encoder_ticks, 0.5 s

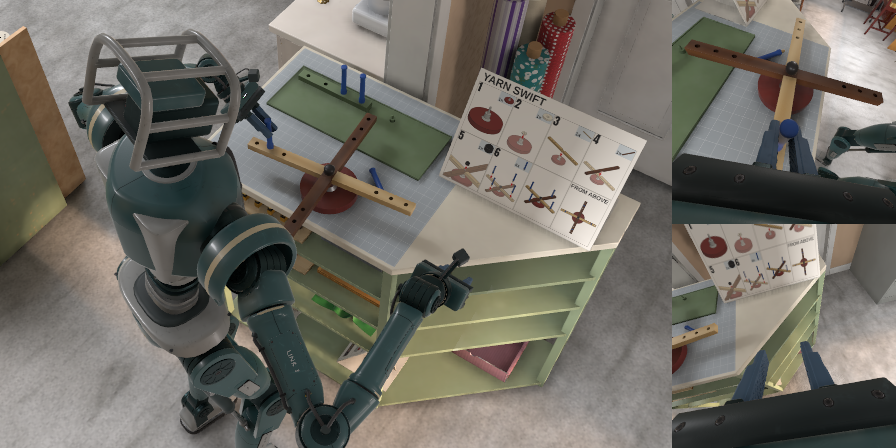R joints -45 67 46 128 -108 49 5, 423 -394 219, 74 20 -64, 27 -96 1, 42. L joints -6 55 2 123 -92 67 -42, 387 230 143, 31 -67 -67, -91 -42 0, 14. Torso joints 474. Base. Camera -309 -918 1598, 36 46 -81, 79 -61 1
1541,2806,2568,3501,814,2606,2109,42,1978,2676,2070,3443,1003,2805,1576,14,474,0,0,2048

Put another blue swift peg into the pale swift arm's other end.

1541,2805,2568,3501,814,2606,2108,42,2063,2673,2019,3369,1054,2856,1496,12,474,0,0,2048
